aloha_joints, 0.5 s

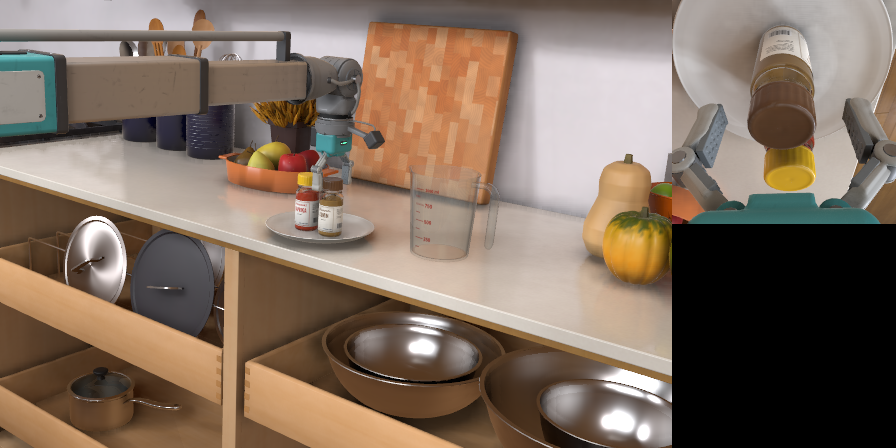R joints -85 204 191 0 -90 85, 119 873 94, 0 0 -100, 0 -100 0, 70. Torso joints 705. Camera 1005 -261 417, -59 77 -26, 78 62 5
[-1.491, 0.204, 0.191, 0.003, -1.568, 1.492, 1.00, 0.705]

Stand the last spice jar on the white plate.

[-1.491, 0.204, 0.191, 0.002, -1.568, 1.492, 1.00, 0.723]
